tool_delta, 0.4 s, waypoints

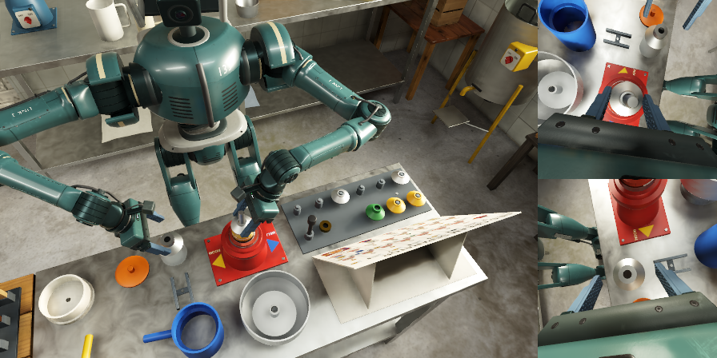R -273 806 428, 47 87 17, 34 0 -94, 92. L -63 765 441, -46 87 -17, -35 -1 94, 54. Base. Camera 926, 0 80 60, 100 -1 0

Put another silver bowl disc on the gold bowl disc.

R500500500 L492500513501500500491 B500500500
